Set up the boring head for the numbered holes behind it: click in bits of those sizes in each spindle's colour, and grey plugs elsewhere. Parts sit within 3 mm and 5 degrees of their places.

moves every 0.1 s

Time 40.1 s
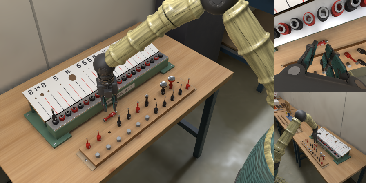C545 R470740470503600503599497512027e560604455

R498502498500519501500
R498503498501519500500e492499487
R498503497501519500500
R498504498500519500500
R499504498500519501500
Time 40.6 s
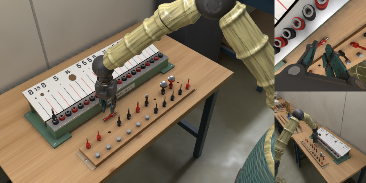C545 R469742469503600502597498476027e556604448

R498504498501519501500
R498505498501519500500
R498506498500519500500
R499508499500519501500
R500508499501519501500
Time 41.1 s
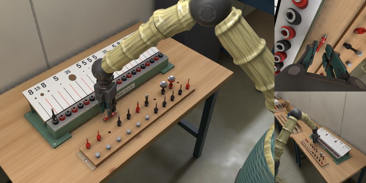C545 R468745468502600502582499443027e551605440

R500508498501516500500
R499507498500513500500e494504494
R500507500500509500500e496504498
R501506501500505500500
hold
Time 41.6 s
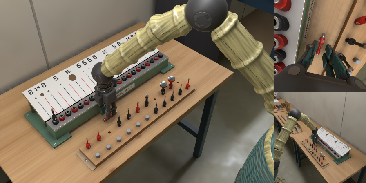C545 R468749468503600502570500429027e548607437

hold
R500500500
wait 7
R500501500
R500503500
R500505501500501500500
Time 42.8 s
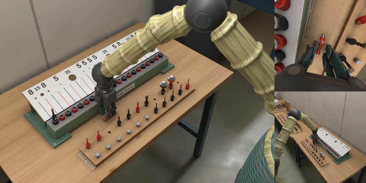C545 R468749468503600502570500429027e547607437

R500506501
R500506501
R500506501
R500505500
R500505500
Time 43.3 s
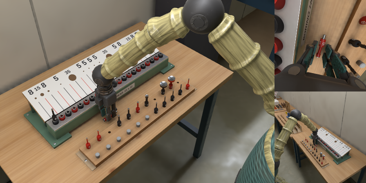C545 R468753468503600502570500428027e546609437

R500506500
R500506500
R500506500
R500505499
R501505499
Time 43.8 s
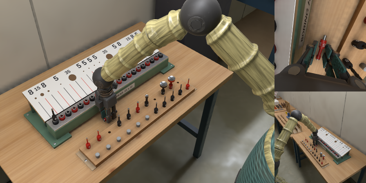C545 R468756468503600502570500428027e544611438

R501505500
R500500500
hold
hold
hold
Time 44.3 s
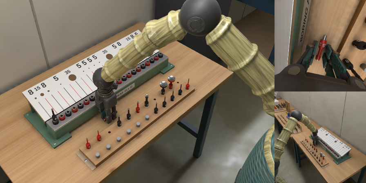C545 R468756468503600502570500428027e544611438

hold
hold
R500500500500500500474
hold
hold
hold
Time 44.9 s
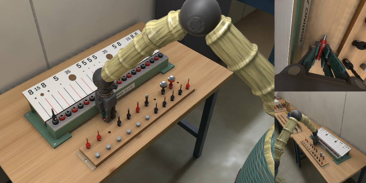C545 R468756468503600502570500428016e544611438

hold
hold
R500491500
R500482500500501501500
R499472499499502504500
R497468498497503507500
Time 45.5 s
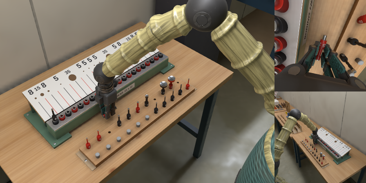C545 R468748468499600501568502427016e548607437

R492470497494504512500
R488476495493505515500
R485480495492506516500
R483481494492506517500
R482481493492506517500
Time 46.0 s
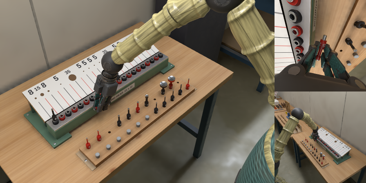C545 R460736465471595490559510420016e562599449

R482482493493506517500
R482484493493506517500
R481485492492505517500
R480486492492505517500
R480486493492506517500
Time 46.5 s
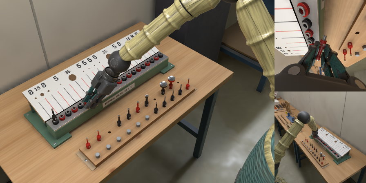C545 R450727461442580483546515412016e574602468

R480486493492506517500
R480487492492506517500
R480488493492506517500
R480489493492506517500
R481490493492506518500
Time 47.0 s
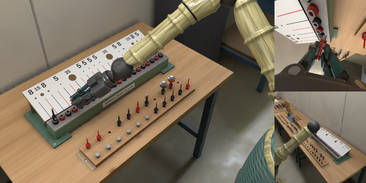C545 R439720457419556481531514406016e581618492

R481491494492506518500e508560548
R482492495493505518500e505564542
R482493493493505518500e502569538
R483495494492506518500e499573533
R483497495492506517500e496576527
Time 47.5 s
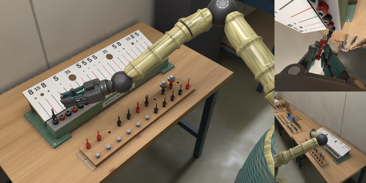C545 R429716454404526486517508402016e583650512

R485501495492506517500e494578521
R488505496493506517500e492575514
R492509498494505515500e494565509
R496513498495503512500
R499515498
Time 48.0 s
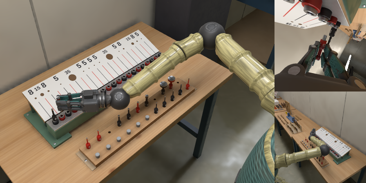C545 R424720452400501492508500400016e580683518

R500514498
R500507499
R500502499
hold
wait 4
R499501499
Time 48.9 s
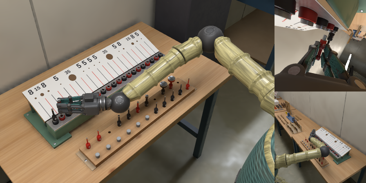C545 R424723452400500492508500400016e579688519

R499503498
R499505498
R499505498
R499503498
R499502499
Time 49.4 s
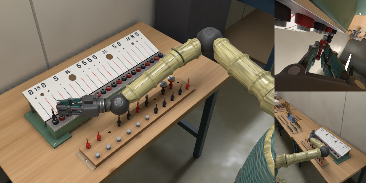C545 R423725451400500492508500400016e578689518

R500503499
R500505499
R500505499
R500507499500500500500
R499509499
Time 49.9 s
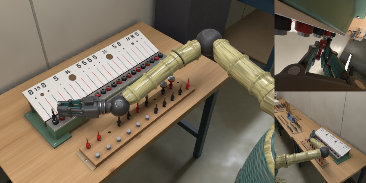C545 R424728451400500493507500400016e578691518

R499507499
R499507499
R499509499
R499510499
R499510499
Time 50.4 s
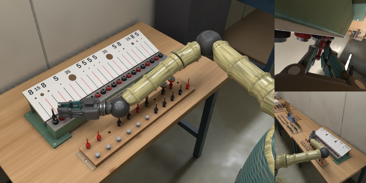C545 R424729451400499493507500400016e578693518

R499512499
R498502500500500500500
hold
R498502500500500500500
hold
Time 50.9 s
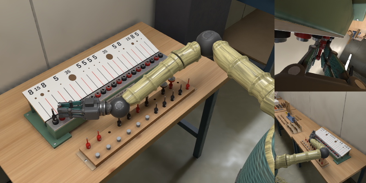C545 R424729451400499493507500400016e578694518

hold
R499501500
R500500500
R501499500
hold
hold
R500500500
hold
hold
hold
R500500500
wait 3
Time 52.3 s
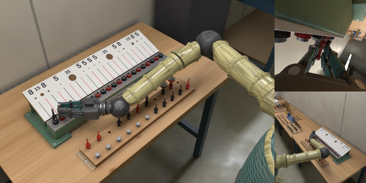C545 R424729451400499493507500400016e578693518

R500500500500500500510
hold
hold
hold
R501499500
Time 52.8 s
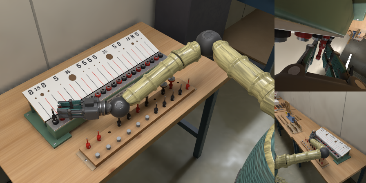C545 R424729452400499493507500400027e578693518

R504494500
R508487500
R508481500
R506477501
R503468500
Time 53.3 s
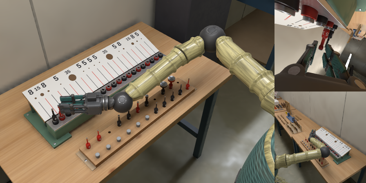C545 R427720452400499493507500400027e582688520

R501459499
R500454499
R500455499
R500462499
R501470499
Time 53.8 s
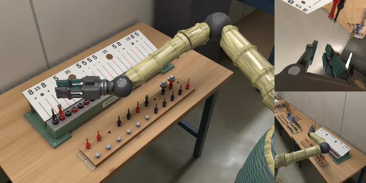C545 R427698452400499493507500400027e584672519

R500480500e503483498
R500488500e501488498
hold
R500499500
hold
hold
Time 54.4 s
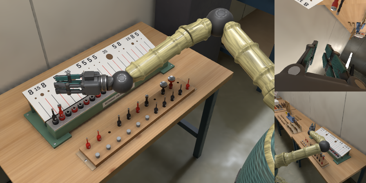C545 R427694452400499493507500400027e585667518

hold
R500500498501500500500
R499499496503499500500
R499498492506497500500
R500498489509495500500e500496499
R500499486513493500500e499495498
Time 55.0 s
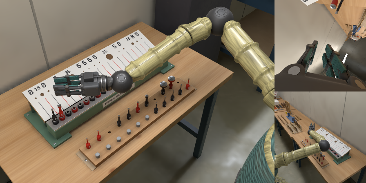C545 R427693448401500487513511401027e585665518

R501499484516492500500e499492497
R501498481518491500500e500488497
R502498478521489500500e499487496
R504500476524487501500e498486495
R506502476527486501500e499485495
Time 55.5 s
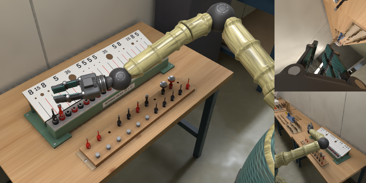C545 R429693437405508469531548418027e584659516

R507503475529485502500e499483494
R509505475530483503500e498481492
R511507476532482503500e499480492
R513509479534481503500
R516511481535479504500
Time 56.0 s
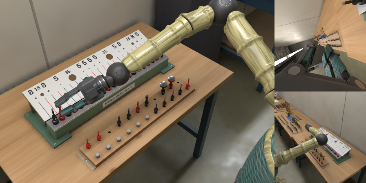C545 R435697425418527450545585472027e583649512

R518512484535477505500
R519514489535476504500e500479490
R521514494535475504500e501474488
R523513497534474504500e501474487
R524514502534473504500e502476488
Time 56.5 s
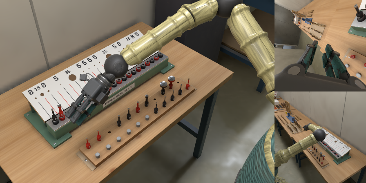C545 R446705421440557443532582548027e584637506

R525514507533473503500e502476487
R525512511531473502500e503476487
R525510515530472501500e502477486
R525508519528472499500e502478486
R525506522526473498500e503479487
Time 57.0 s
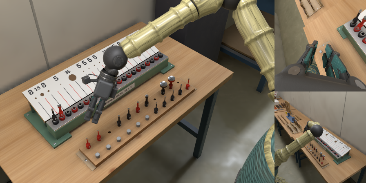C545 R460711430465583458491542590027e586626500

R524503523524474497500e503479487
R523500524522476496500e503480487
R522498524520478495500e503482487
R521497524518479494500e503484487
R519495523516481494500e502485488
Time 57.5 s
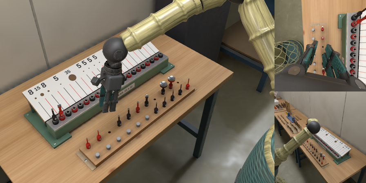C545 R472710443485597481453510588027e588616494

R517493521514483494500e503486490
R515493519512485494500e502488491
R513493516510488495500e502490492
R510494513508490495500e501492493
R508495510506492496500e500494494
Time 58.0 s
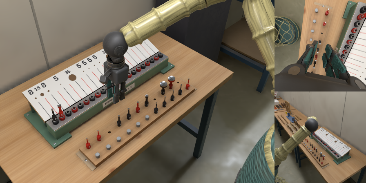C545 R480706452498600497433501574027e590610490

R505496507504495497500
R503498504502497498500
hold
R500500500
hold
hold
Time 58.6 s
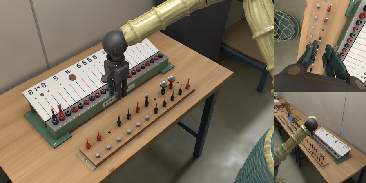C545 R481706454500600500430500572027e590609489

R500506500501500500503
R500515500
R500528499500500500500
R500538499
R500544500e486516506
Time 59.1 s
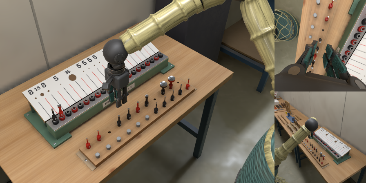C545 R481717454500600500430500572030e586612489

R500547500e484518506
R500547500e483517504
R500544499e483516503
R500537499e486514503
R500529500e489511502
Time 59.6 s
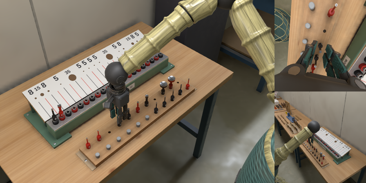C545 R481741454500600500430500572030e577621492

R500519500e493508501
R500511499
R500505499
hold
hold
hold
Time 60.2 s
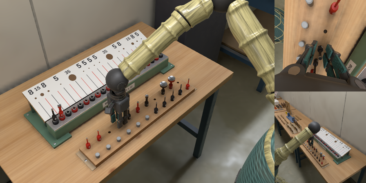C545 R481747454500600500430500572030e575624492

hold
R500504500
R500509500
R500509499
R500506499
hold
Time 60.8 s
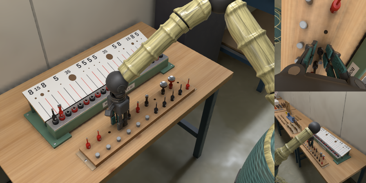C545 R481750454500600500430500572030e574625492

hold
R500500501500500500470
hold
hold
hold
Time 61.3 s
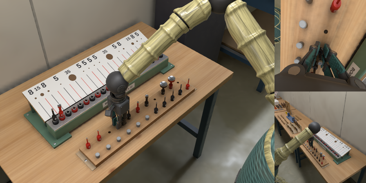C545 R481750454500600500430500572014e574625492

R500498499
R500492499
R500483500
R499473500e510491500
R495466500e510490499
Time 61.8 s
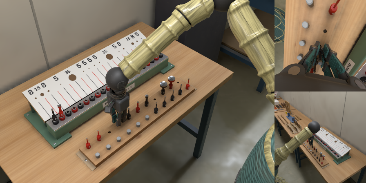C545 R481744454500600500430500572013e576622492

R483464501e502492495
R470466502e491497491
R459471502e480503488
R454476503e474507486
R451479504e471510484
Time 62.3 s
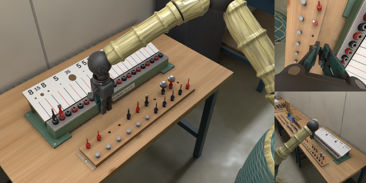C545 R464726455501600500430501572013e570622487

R451482504e469512483
R449486503e466515481
R449490504e464519480
R451496503e464522479
R456502503e466523480
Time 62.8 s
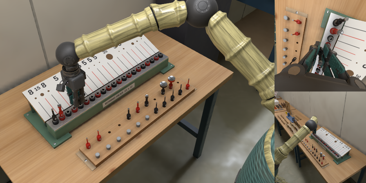C545 R437720457501600499430501572013e552631477

R468512502e474521485
R481519500e483517492
R492518500e491511498
R498512500e497506501
R501506500
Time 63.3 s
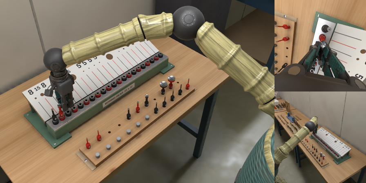C545 R427727458500600500430500572013e543639473

hold
R500500500
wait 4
R500501499
R500503499
R500505499
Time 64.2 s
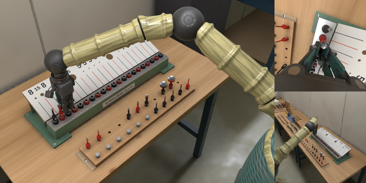C545 R427728457500600500430500572013e543640473

R500505500
R500505500
R500505500
R500506500
R500507500
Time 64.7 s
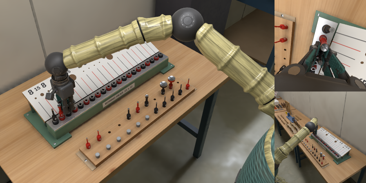C545 R427731457500600500430500572013e542641473

R500507500
R500508500
R500510500
R500510500
R500511500
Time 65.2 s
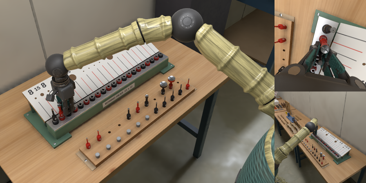C545 R427733457500600500430500572013e542642473

R500514500
R500516500
R500519500
R500521500
R499502501
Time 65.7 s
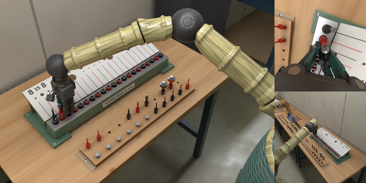C545 R427733457499600500430499572013e542642473

hold
hold
hold
hold
hold
R500500500
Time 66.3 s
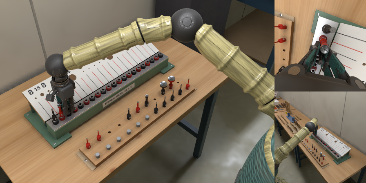C545 R427733457500600500430500572013e542641472

R500498500
hold
hold
R500498500500500500517
hold
hold
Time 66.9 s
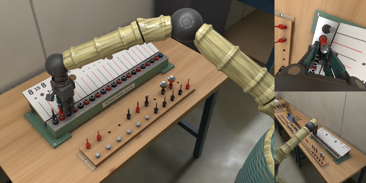C545 R427732457500600500430500572027e542641472

hold
R500496500
R500489500
R501476499
R501463499e506486497
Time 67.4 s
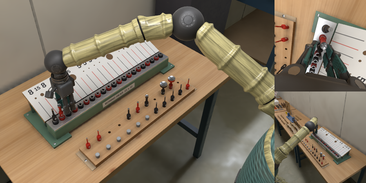C545 R427727457500600500430500572030e543638472

R501457499e506485497
R501461499
R505472493
R513482482
R522493471
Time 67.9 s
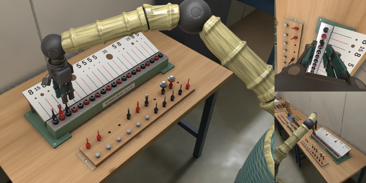C545 R430710454500600500430500572030e547629470

R528503463e516480501
R531512460e514483502
R531518460e512486500
R530521461e509488498
R530525462e505491496
